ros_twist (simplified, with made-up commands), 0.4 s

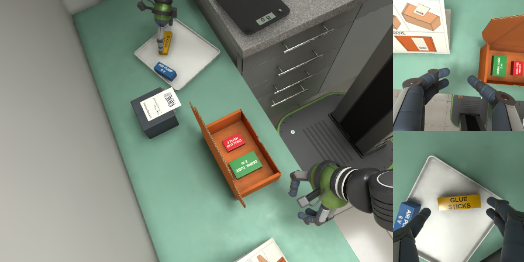R 562 -506 859, 16 -12 -98, -57 -82 0, 105, tips 0 -62 146, 12 60 147, -12 60 147. L 493 212 966, 34 0 -94, 0 -100 0, 33, tips 0 26 145, 12 -24 146, -12 -25 147. Base. Camera 669 244 1656, -6 -40 -91, -90 42 -13

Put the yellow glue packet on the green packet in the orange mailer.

right_twist: {linear: {x: 0.002, y: -0.003, z: -0.053}, angular: {x: 0.00, y: 0.00, z: 0.00}}
right_gripper: {position: 0.105}
right_thumb: {thumb_x: 0.000, thumb_y: 0.000, thumb_z: 0.000}
right_index: {index_x: 0.000, index_y: 0.000, index_z: 0.000}
right_middle: {middle_x: 0.000, middle_y: 0.000, middle_z: 0.000}
left_twist: {linear: {x: 0.000, y: 0.000, z: 0.000}, angular: {x: 0.00, y: 0.00, z: 0.00}}
left_gripper: {position: 0.033}
left_thumb: {thumb_x: 0.000, thumb_y: 0.000, thumb_z: 0.000}
left_index: {index_x: 0.000, index_y: 0.000, index_z: 0.000}
left_middle: {middle_x: 0.000, middle_y: 0.000, middle_z: 0.000}
cmd_vel: {linear: {x: 0.000, y: 0.000}, angular: {z: 0.000}}
